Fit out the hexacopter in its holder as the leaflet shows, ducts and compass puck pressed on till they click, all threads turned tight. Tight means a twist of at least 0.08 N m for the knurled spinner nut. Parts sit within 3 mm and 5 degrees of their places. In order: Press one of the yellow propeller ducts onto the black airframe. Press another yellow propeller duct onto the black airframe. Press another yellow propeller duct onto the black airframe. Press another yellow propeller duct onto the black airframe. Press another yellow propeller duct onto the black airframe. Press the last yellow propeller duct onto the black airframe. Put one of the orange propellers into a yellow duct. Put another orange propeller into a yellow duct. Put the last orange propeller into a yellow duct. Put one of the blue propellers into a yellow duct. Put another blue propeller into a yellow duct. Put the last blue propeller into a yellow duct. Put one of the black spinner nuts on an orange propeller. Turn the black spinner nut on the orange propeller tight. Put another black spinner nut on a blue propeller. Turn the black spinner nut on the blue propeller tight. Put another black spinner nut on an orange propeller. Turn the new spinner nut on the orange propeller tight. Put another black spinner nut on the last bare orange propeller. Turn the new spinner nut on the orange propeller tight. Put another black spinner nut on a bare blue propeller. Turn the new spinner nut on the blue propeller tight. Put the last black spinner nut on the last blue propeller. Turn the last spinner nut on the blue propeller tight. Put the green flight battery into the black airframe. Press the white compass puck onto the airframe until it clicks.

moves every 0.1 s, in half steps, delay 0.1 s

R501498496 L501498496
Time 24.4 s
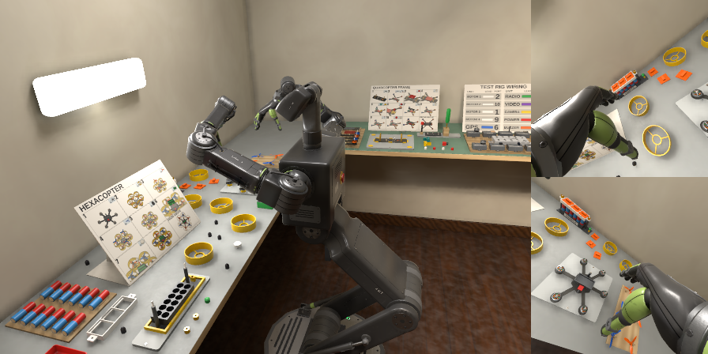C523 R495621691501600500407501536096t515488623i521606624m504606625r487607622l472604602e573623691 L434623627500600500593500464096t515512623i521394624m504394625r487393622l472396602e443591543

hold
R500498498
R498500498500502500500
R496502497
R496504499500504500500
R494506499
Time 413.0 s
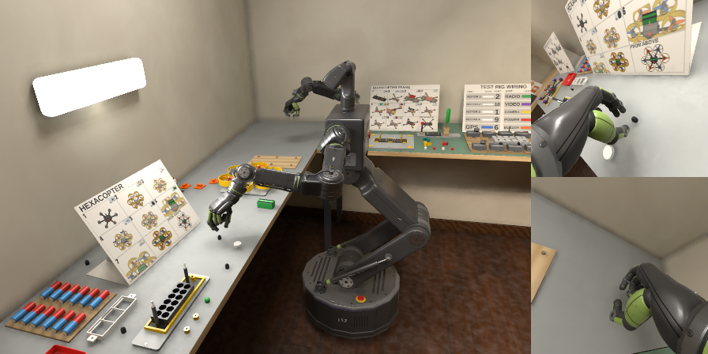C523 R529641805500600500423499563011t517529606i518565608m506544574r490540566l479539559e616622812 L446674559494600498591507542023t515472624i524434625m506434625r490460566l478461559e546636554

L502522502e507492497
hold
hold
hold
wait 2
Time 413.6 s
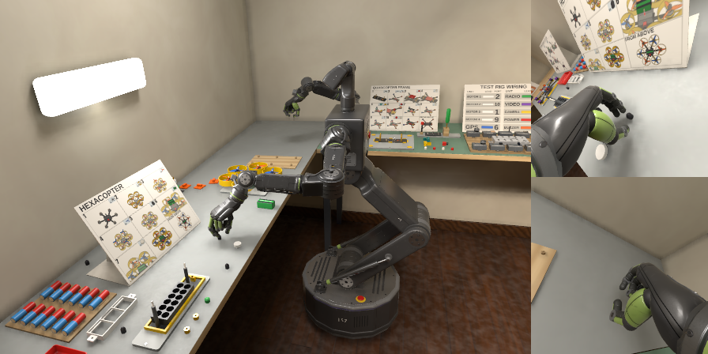C523 R529641805500600500423500563011t517529606i518565608m506544574r490540566l479539559e616622812 L446679559493600498591507541023t515472624i524434625m506434625r490460566l478461559e547635554

L498498502
hold
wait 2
L488504508498500500500
L479512512496502499500e477472502
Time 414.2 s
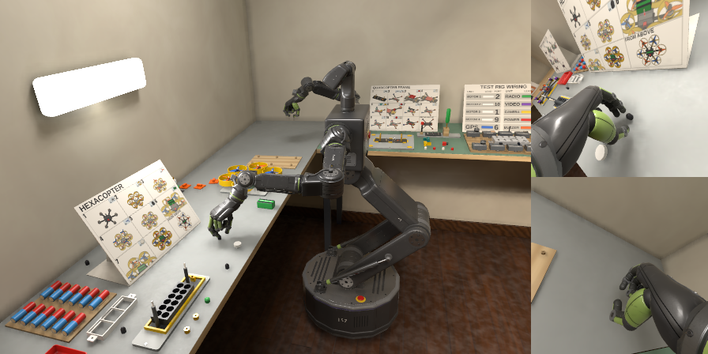C523 R529641805500600500423500563011t517529606i518565608m506544574r490540566l479539559e616622812 L446679559493600498591507541023t515472624i524434625m506434625r490460566l478461559e547635554

L484520509
R500500502 L495524503
L500514500
hold
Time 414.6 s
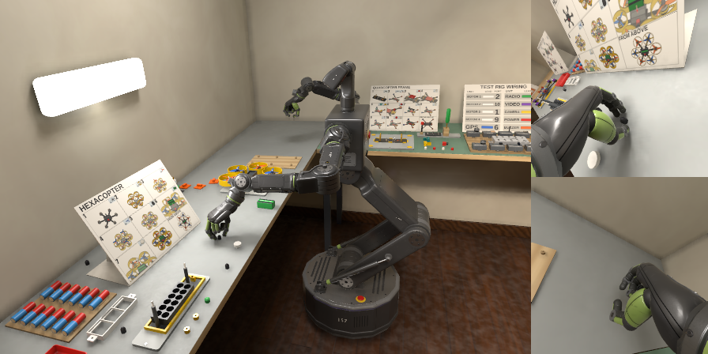C523 R529641805500600500423500563011t517529606i518565608m506544574r490540566l479539559e616622812 L443683561494600497591507540023t515472624i524434625m506434625r490460566l478461559e543631554

hold
Lt500501500
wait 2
Lt500496500i500505500m500505500
hold
Lt500496500i500505500m500505500
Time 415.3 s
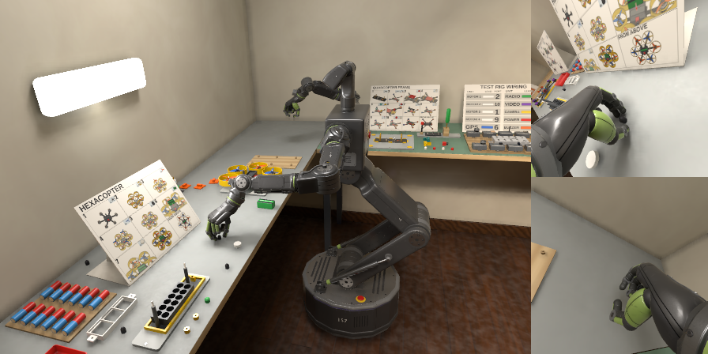C523 R529641805500600500423500563011t517529606i518565608m506544574r490540566l479539559e616622812 L443683561494600497591507540019t515470624i524436625m506437625r490460566l478461559e543631554

Lt500496500i500505500m500505500
Lt500496500i500505500m500505500
Lt500496500i500505500m500505500
L498498500t500495500i500505500m500506500
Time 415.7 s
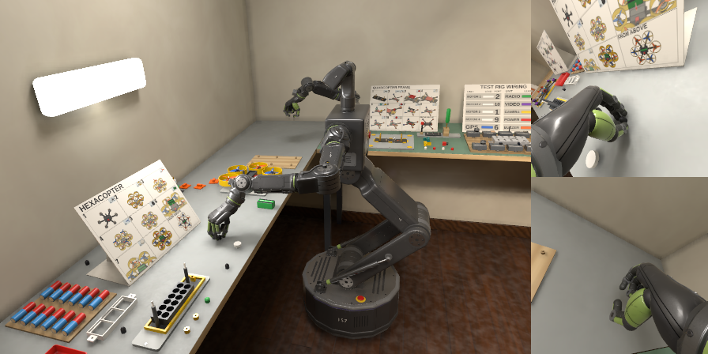C523 R529641805500600500423500563011t517529606i518565608m506544574r490540566l479539559e616622812 L443683561494600497591507540009t515467624i524442626m506443626r490460566l478461559e543631554

Lt500500499i500506500m500501500
Lt500496499i499502499m500502499
L500500502t501491497i498502498m500504497r500500498l501500499
Lt501487496i498503498m500505497r500500497l501500497
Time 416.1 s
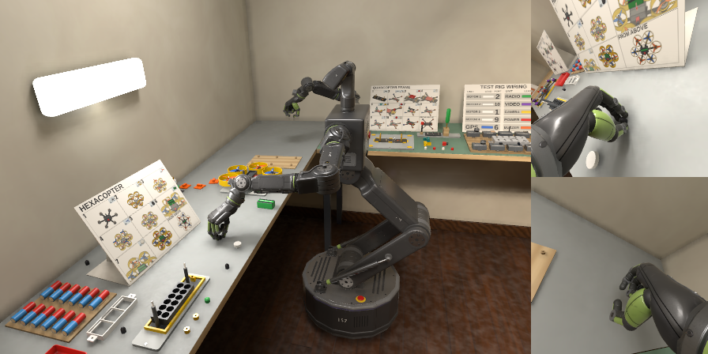C523 R529641805500600500423500563011t517529606i518565608m506544574r490540566l479539559e616622812 L443683561494600497591507540006t515466624i524445625m507445626r490460566l479461559e543631554

Lt501489497
Lm499505498r500500497l501500497
L500500500i499505498r500500497
Lr500500497l500500498
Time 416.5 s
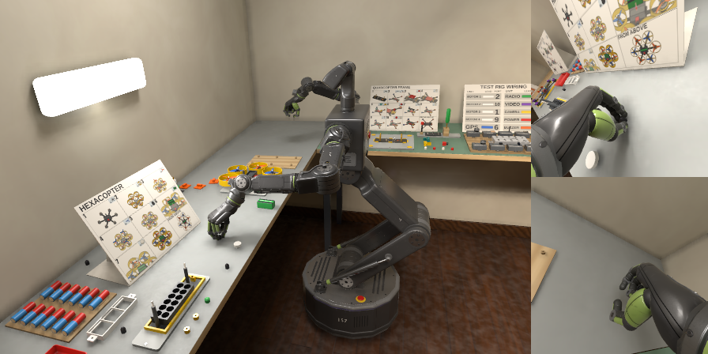C523 R529641805500600500423500563011t517529606i518565608m506544574r490540566l479539559e616622812 L443684561494600497591507540005t515465624i523444626m506444625r490460562l479461556e543631554

hold
Lr500500497l500500498
hold
Lr500499497l500499498
hold
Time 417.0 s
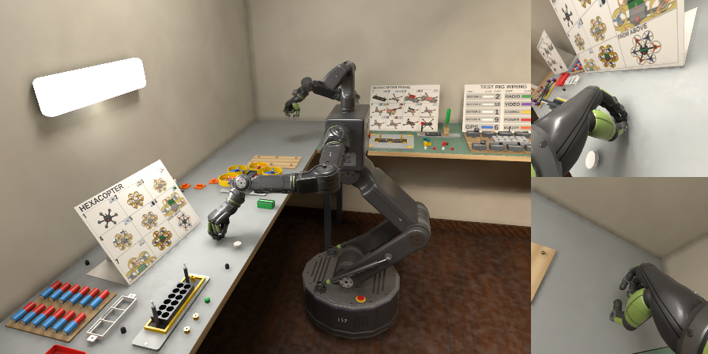C523 R529641805500600500423500563011t517529606i518565608m506544574r490540566l479539559e616622812 L443684561494600497591507540005t515464624i524445625m506445625r491459557l479460552e543631554

hold
L500474500r499499499l500499499
L500448502500498502500
L499420504
L502404509500496500500r500498499
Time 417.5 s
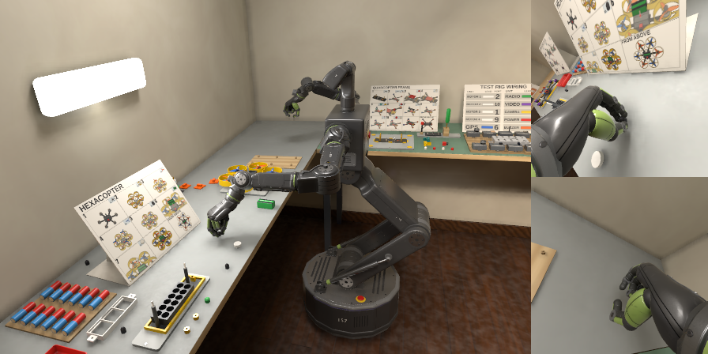C523 R529641805500600500423500563011t517529606i518565608m506544574r490540566l479539559e616622812 L443678561493600497591507541005t515464624i524445625m506445625r490458556l478459551e543631554

L505400527500496498500
L510410547498496498500
L515426570500496500500
L520450587500494500500
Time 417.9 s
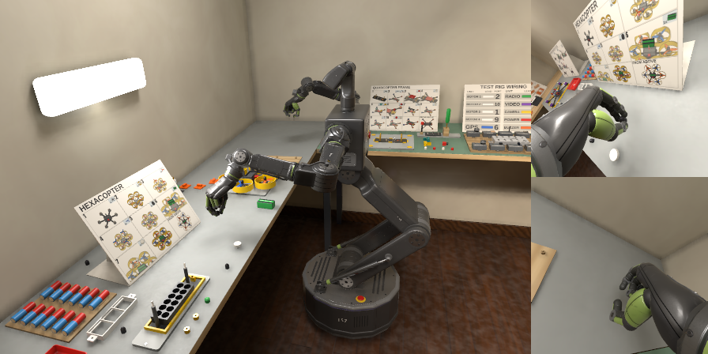C523 R529641805500600500423500563011t517529606i518565608m506544574r490540566l479539559e616622812 L444658566494600497590507543005t515464624i524445625m506445625r490457556l478459551e541628555

L522474598
L523490604500496500500
L523496604500494500500
L523498604
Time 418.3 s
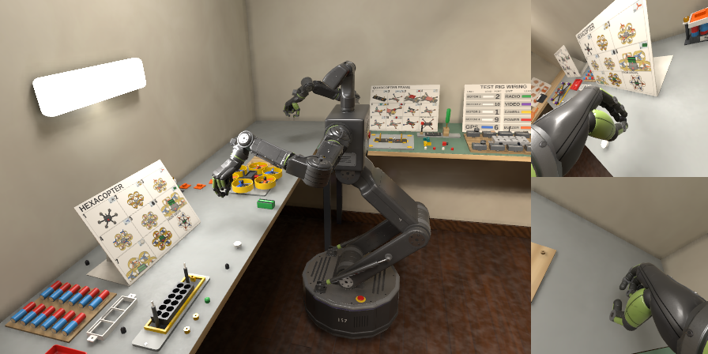C523 R529641805500600500423500563011t517529606i518565608m506544574r490540566l479539559e616622812 L449651587493600496588508547004t515464624i524444625m506445625r490457556l478459551e535624557

L523500604500496498500e450458529
L525500604500496498500
L525496604500494500500t499491497m500504498l500499500
L524500602
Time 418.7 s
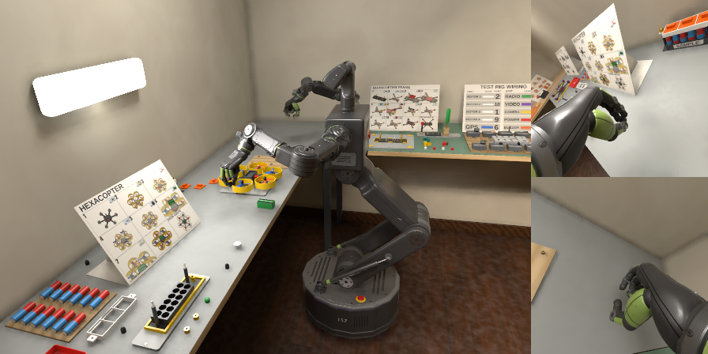C523 R529641805500600500423500563011t517529606i518565608m506544574r490540566l479539559e616622812 L454651610493600496586508550004t515464624i524444625m506445625r490457556l478459551e523616563

L523498604502496498500
L524498602502494498500e436452571
L524498602500494500500e438452582
L524498602500496500500e443456587
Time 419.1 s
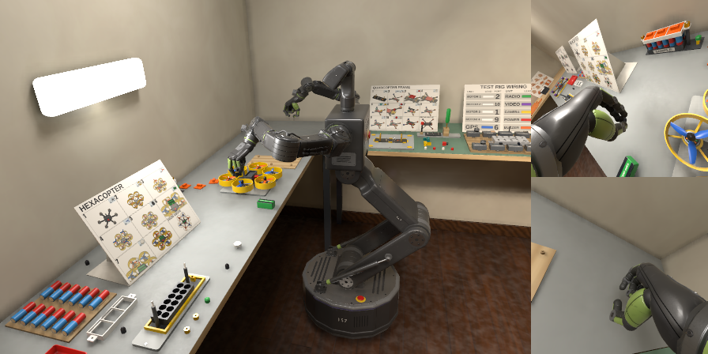C523 R529641805500600500423500563011t517529606i518565608m506544574r490540566l479539559e616622812 L460651636494600496584508553004t514464624i524445625m506445625r490457556l478458551e505603581

L525500604500496500500e449454598
L526500602500496500500e464438607
L524498600502496500500e475438609
L524496602502496500500e485446613
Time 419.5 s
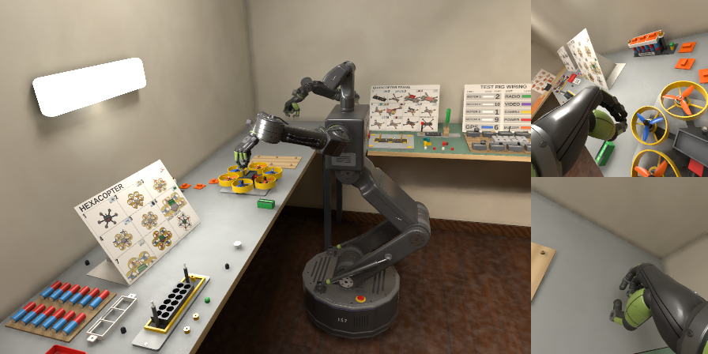C523 R529641806500600500423500563011t517529606i518565608m506544574r490540566l479539559e616622812 L465651657494600495583508556004t514464624i524445625m506445625r490457556l478458551e497594598

L526498600500496498500e491458614
L526498600500496500500e493476613
L524498602502496500500e501480612
L524502600502496500500e514480612
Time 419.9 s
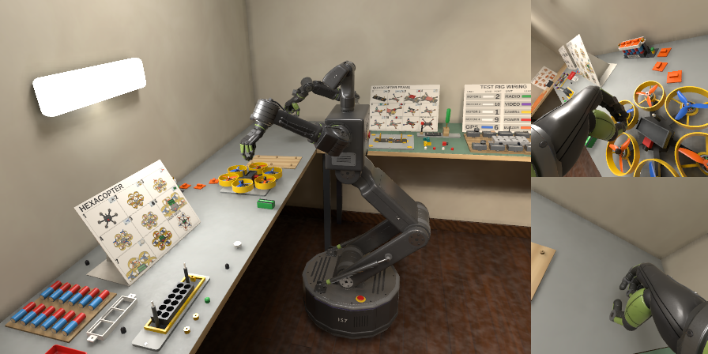C523 R529641806500600500423500563011t517529606i518565608m506544574r490540566l479539559e616622812 L470651680494600495581508559004t514464624i524445625m506445625r490457556l478458551e495585624

L524510598502496500500e514496610
L523526594502496500500t501492498
L519548575500496500500
L515564552500496500500
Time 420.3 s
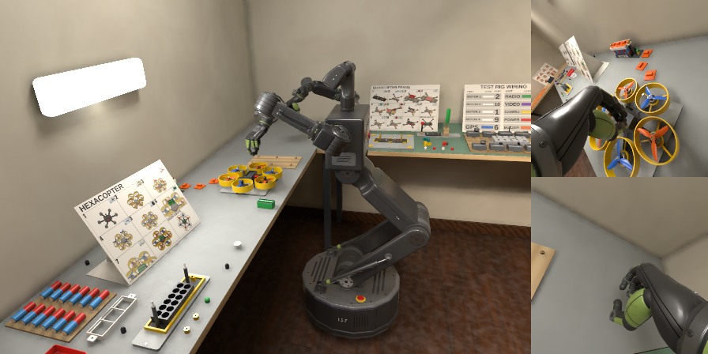C523 R529641806500600500423500563011t517529606i518565608m506544574r490540566l479539559e616622812 L475654703494600495578508562005t514464624i524445625m506445625r490457556l478458551e497584648

L507560526
L503546507
L502524498
hold
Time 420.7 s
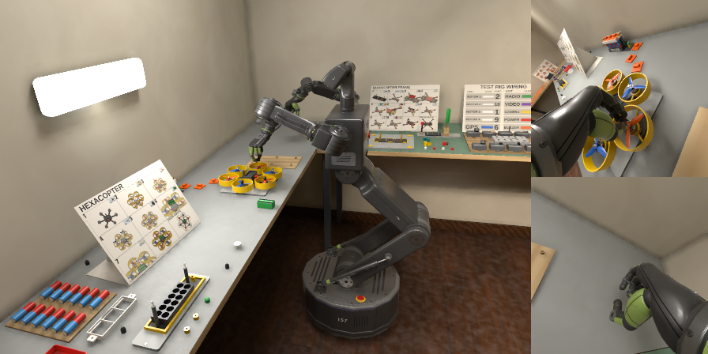C523 R529641806500600500423500563011t517529606i518565608m506544574r490540566l479539559e616622812 L477667710495600494577508563005t514464624i524445625m506445625r490457556l478458551e496592658

L500498498
hold
hold
hold
L501498494
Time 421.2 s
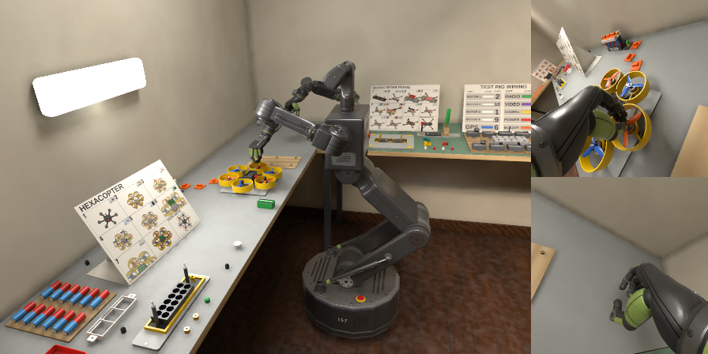C523 R529641806500600500423500563011t517529606i518565608m506544574r490540566l479539559e616622812 L477668710494600495577508563005t514464624i524445625m506445625r490457556l478458551e496593658

hold
hold
hold
L507498495
L509500496502500498500
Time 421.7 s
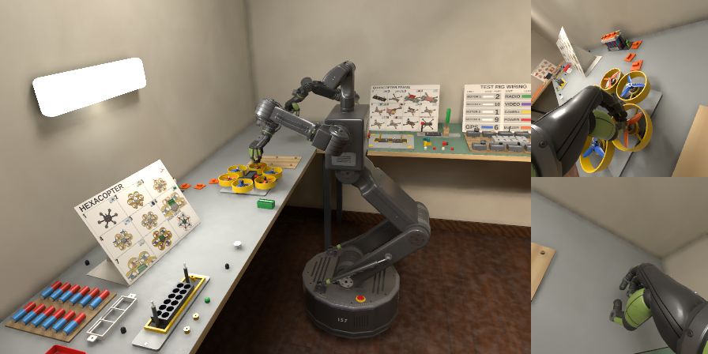C523 R529641806500600500423500563011t517529606i518565608m506544574r490540566l479539559e616622812 L477668710494600495577508563005t514464624i524445625m506445625r490457556l478458551e496593658

L507502497
L503504496
L503504496
L500504498
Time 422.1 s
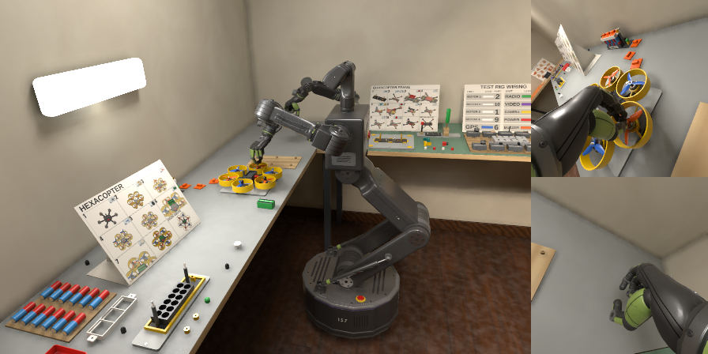C523 R529641806500600500423500563011t517529606i518565608m506544574r490540566l479539559e616622812 L478669710495600496577506563005t514464624i524445625m506445625r490457556l478458551e495593658

L500506498
L501506496
hold
hold
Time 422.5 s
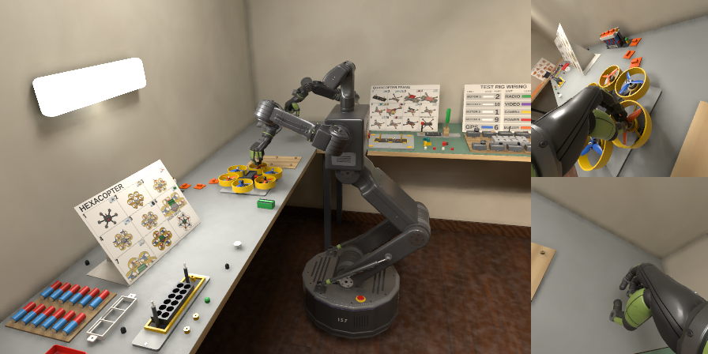C523 R529641806500600500423500563011t517529606i518565608m506544574r490540566l479539559e616622812 L478671710495600496577507563005t514464624i524445625m506445625r490457556l478458551e495594658

L502498498
hold
hold
hold
L501498496502548500500
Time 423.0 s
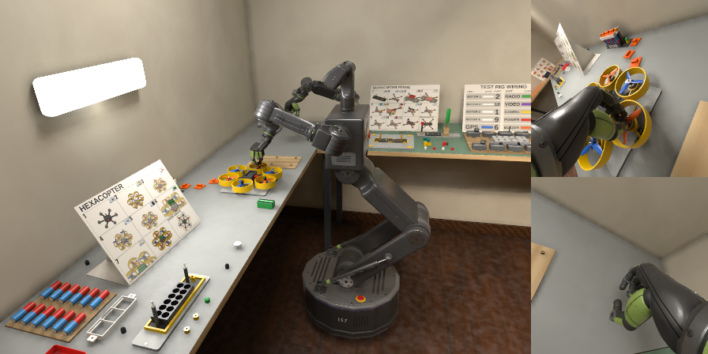C523 R529641806500600500423500563011t517529606i518565608m506544574r490540566l479539559e616622812 L478671710495600496577507563005t514464624i524445625m506445625r490457556l478458551e495594658

L501498494502598498500
L501496492502614498500e486474402
L501496492502614500500e488484392
L501496494500616500500e489500384
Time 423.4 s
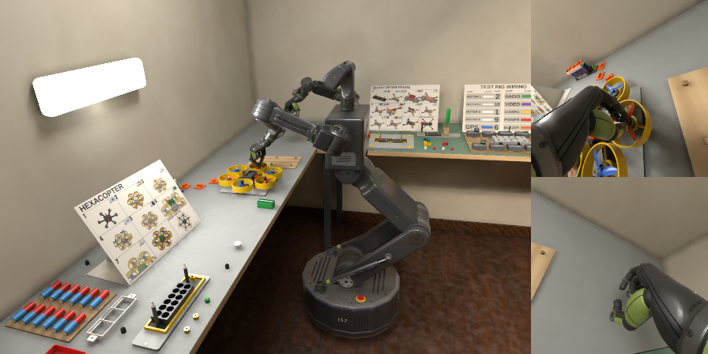C523 R529641806500600500423500563011t517529606i518565608m506544574r490540566l479539559e616622812 L478671709494600501599506488005t515464624i524444625m506445625r490457556l478458551e492590638

L499496494500614500500
L499496494502602500500e500514400
L499498494502592500500
L499496496502572500500e514482466
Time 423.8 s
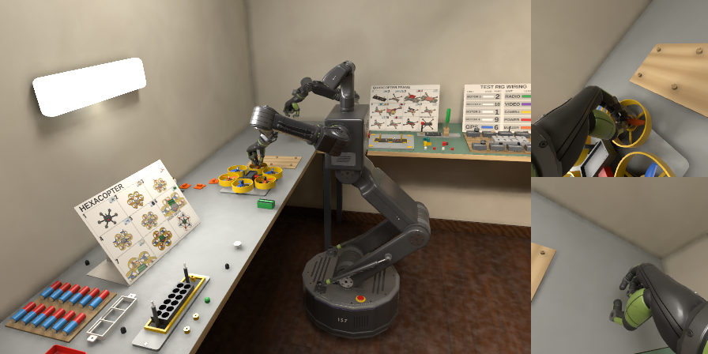C523 R529641806500600500423500563011t517529606i518565608m506544574r490540566l479539559e616622812 L478671709496600504568506427004t516463624i524443626m506445625r490457556l478458551e492592620

L499496496502538500500
L498496498t499493497i499508497m500504498
hold
L499496496
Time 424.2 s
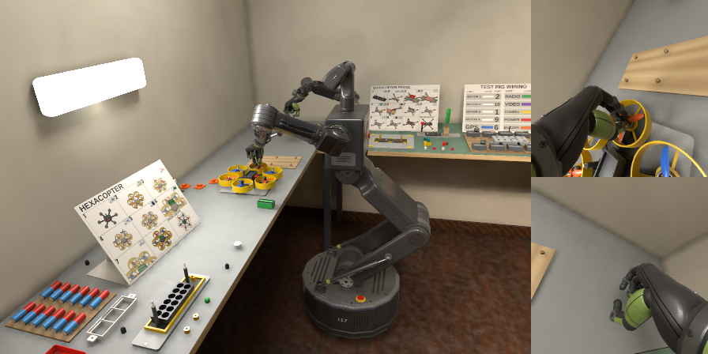C523 R529641806500600500423500563011t517529606i518565608m506544574r490540566l479539559e616622812 L478671709497600505547506412004t516464624i524444625m506445625r490457556l478458551e493589616

hold
L499498496
L499500496
L499502496
hold
